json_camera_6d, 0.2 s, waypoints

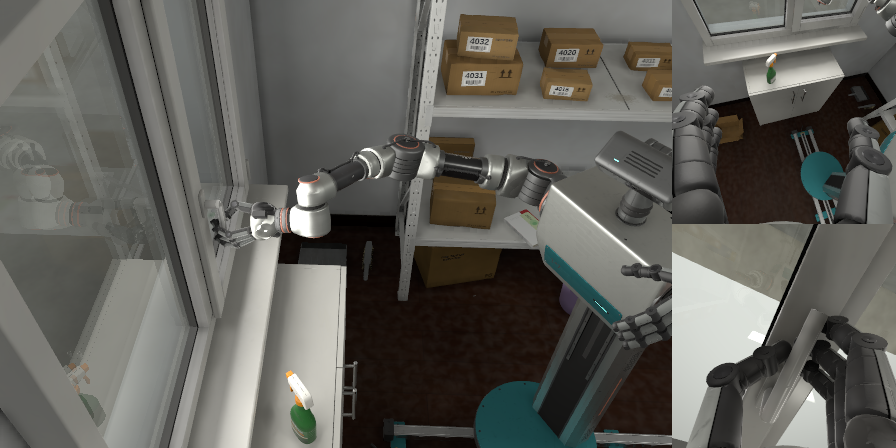R -281 -4 1458, -98 3 18, -2 96 -29, 1, tips 0 -2 138, 23 32 149, 0 17 146, -23 7 143. L 500 132 1028, -75 24 62, 35 -65 67, 126, tips 0 76 145, 23 -74 147, 0 -74 147, -23 -74 147. Camera 2341, 0 -72 -70
{"right": {"position": [-0.281, -0.004, 1.458], "rotation": [0.178, 0.292, 0.940, -0.024, 0.956, -0.293], "gripper": 0.001, "thumb": [0.000, -0.002, 0.138], "index": [0.023, 0.032, 0.149], "middle": [0.000, 0.017, 0.146], "ring": [-0.023, 0.007, 0.143]}, "left": {"position": [0.500, 0.132, 1.028], "rotation": [-0.565, -0.722, -0.400, 0.354, -0.649, 0.673], "gripper": 0.126, "thumb": [0.000, 0.076, 0.145], "index": [0.023, -0.074, 0.147], "middle": [0.000, -0.074, 0.147], "ring": [-0.023, -0.074, 0.147]}}

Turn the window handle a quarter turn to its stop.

{"right": {"position": [-0.278, -0.033, 1.474], "rotation": [0.191, 0.125, 0.974, -0.027, 0.992, -0.122], "gripper": 0.003, "thumb": [0.000, -0.010, 0.142], "index": [0.023, 0.011, 0.145], "middle": [0.000, 0.012, 0.145], "ring": [-0.023, 0.012, 0.145]}, "left": {"position": [0.500, 0.129, 1.030], "rotation": [-0.565, -0.722, -0.400, 0.354, -0.649, 0.673], "gripper": 0.126, "thumb": [0.000, 0.076, 0.145], "index": [0.023, -0.074, 0.147], "middle": [0.000, -0.074, 0.147], "ring": [-0.023, -0.074, 0.147]}}
